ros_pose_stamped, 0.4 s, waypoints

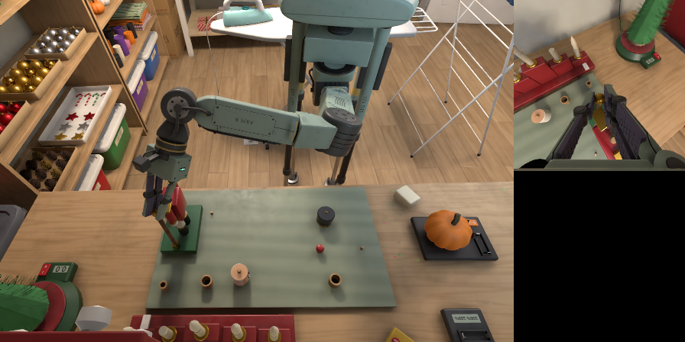R 817 -349 1088, 58 -20 -79, -32 -95 1, 15. Camera 1089 -25 1651, -59 -18 -78, -23 97 -4
pose: {position: {x: 0.8174, y: -0.3494, z: 1.0885}, orientation: {x: 0.933, y: -0.153, z: 0.322, w: 0.056}}
gripper: {position: 0.0151}

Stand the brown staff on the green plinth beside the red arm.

pose: {position: {x: 0.8174, y: -0.3494, z: 1.0853}, orientation: {x: 0.933, y: -0.153, z: 0.322, w: 0.056}}
gripper: {position: 0.0263}
